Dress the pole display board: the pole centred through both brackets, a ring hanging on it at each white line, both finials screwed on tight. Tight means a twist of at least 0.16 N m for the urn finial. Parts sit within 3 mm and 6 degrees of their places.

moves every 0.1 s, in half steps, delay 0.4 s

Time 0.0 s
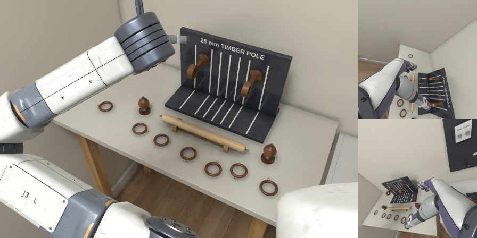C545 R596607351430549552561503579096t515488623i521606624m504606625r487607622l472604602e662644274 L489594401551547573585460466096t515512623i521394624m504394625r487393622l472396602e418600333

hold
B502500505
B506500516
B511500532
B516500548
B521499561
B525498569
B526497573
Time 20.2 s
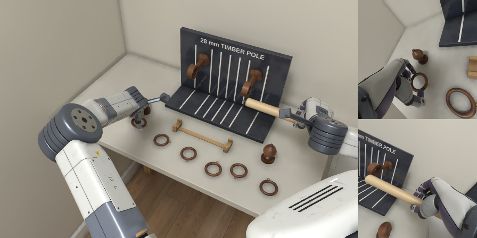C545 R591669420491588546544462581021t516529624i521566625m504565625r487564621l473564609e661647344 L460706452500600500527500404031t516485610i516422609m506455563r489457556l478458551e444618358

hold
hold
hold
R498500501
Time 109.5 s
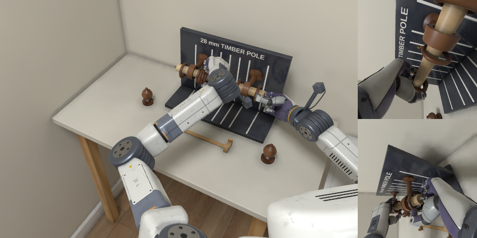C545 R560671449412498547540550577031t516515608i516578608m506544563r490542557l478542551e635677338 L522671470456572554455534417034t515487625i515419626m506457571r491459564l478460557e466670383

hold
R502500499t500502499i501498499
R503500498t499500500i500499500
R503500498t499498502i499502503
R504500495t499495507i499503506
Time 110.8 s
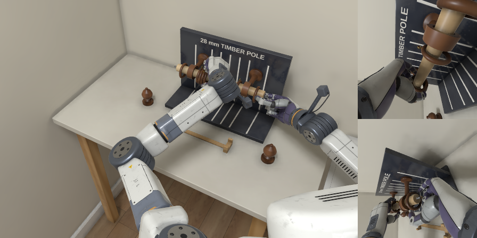C545 R564672446412498547540550577041t515508619i515586620m506544569r490541560l478540555e637678337 L522671470457572554455534417034t515487625i515419626m506457571r491459564l478460557e466671383

R503490460517472445500l500500501
R502490462516472443500l500500501
R504492461518472442500l500501501
R504494461517472445500
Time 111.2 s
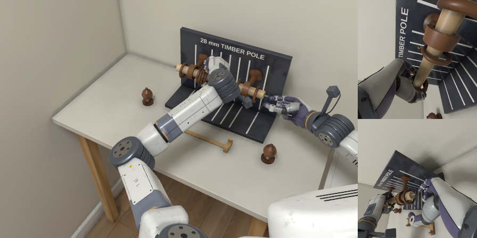C545 R568670437409518537541532585043t515507620i515586620m506544574r490539564l479538558e650670332 L522671470457572554455534417034t515487625i515419626m506457571r491459564l478460557e466670383

R506496462517472445500
R509496463517474445500e517440493
R512498464517474445500e516440491
R512500464517472445500e511444491 Le500502500
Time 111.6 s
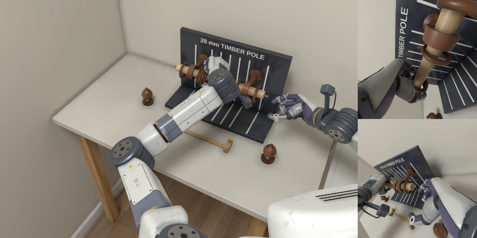C545 R569670428416549524532507595043t515507619i515586620m506544574r490540566l479539559e656657331 L522671470457572554455534417034t515487625i515419626m506457571r491459564l478460557e466670383

R512502464517472445500e510446490
R512504464517474445500
R511504462517474445500
R511504462517472445500
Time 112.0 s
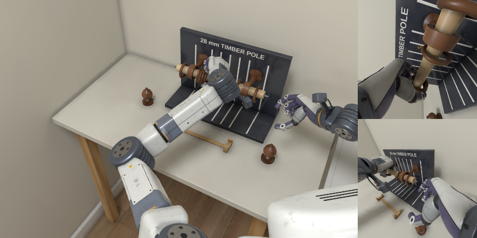C545 R572671421437575518512487598043t515507619i515586620m506544574r490540566l479539559e659646330 L522671470457572554455534417034t515487625i515419626m506457571r491459564l478460557e466670383

R512504464517474447500
R511506466514476451500
R508504473511482462500
R504502482508488473500
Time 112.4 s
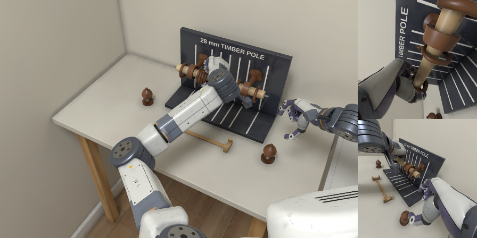C545 R575672413466592519487475596043t515507619i515586620m506544574r490540566l479539559e660637328 L522671470457572554455534417034t515487625i515419626m506457571r491459564l478460557e466671383

R502502492
hold
hold
R497494495500506500500
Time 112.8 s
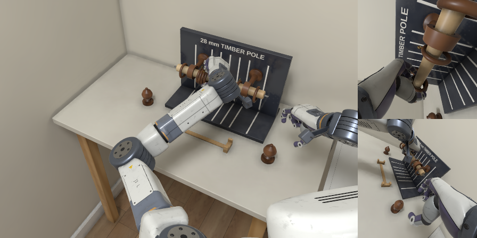C545 R578673408489596524467474591043t515507619i515586620m506544574r490540566l479539559e660631326 L522671470457572554455534417034t515487625i515419626m506457571r491459564l478460557e466671383

R492484486500514500500
R483472473502530499500e481470511
R479466462503542498500e468456516
R472472449503550498500
R471486440503554498500
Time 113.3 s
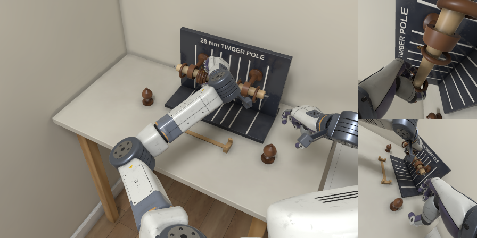C545 R578673408491597524467474591043t515507619i515586620m506544574r490540566l479539559e660630327 L522671470456572554455534417034t515487625i515419626m506457571r491459564l478460557e466671383

R468496433503558498500
R465502425503562498500e408464544
R464508422503562498500e395462542
R464508419503562498500e380444530
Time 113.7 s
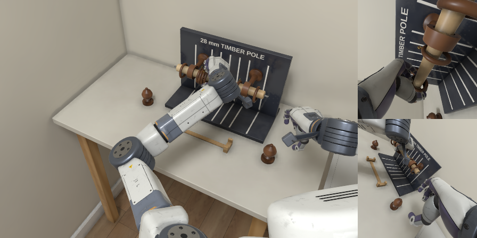C545 R574667399499596528495472596043t515507619i515586620m506544574r490540566l479539559e652622331 L522671470456572554455534417034t515487625i515419626m506457571r491459564l478460557e466671383

R466508423503562496500e372432516
R467508424503562496500e372448512
R466508427503560496500e379466508
R469508432501556497500e391468497
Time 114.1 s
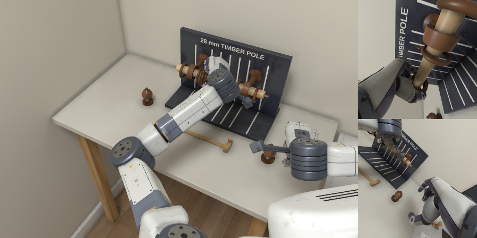C545 R569667387510595529530470591043t515507619i515586620m506544574r490540566l479539559e638617337 L522671470456572554455534417034t515487625i515419626m506457571r491459564l478460557e466671383

R479506450502542499500e415466488
R486504467502528499500e442472486
R495502482500516500500e470486491
hold
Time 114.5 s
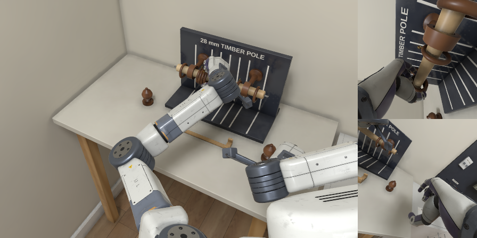C545 R562669370523594524566466567043t515507619i515586620m506544574r490540566l479539559e609605340 L522671470456572554455534417034t515487625i515419626m506457571r491459564l478460557e466671383

hold
R500500500
hold
hold
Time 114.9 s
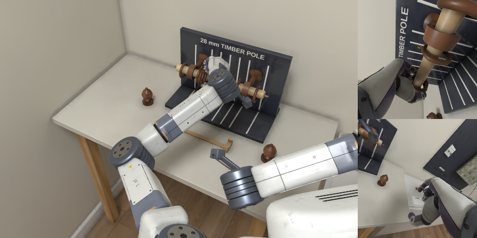C545 R559669364528594521576465555043t515507619i515586620m506544574r490540566l479539559e602601338 L522671470457572554455534417034t515487625i515419626m506457571r491459564l478460557e466670383

L509498495
L519498489
L542498477500502500500
R500500500 L557498466
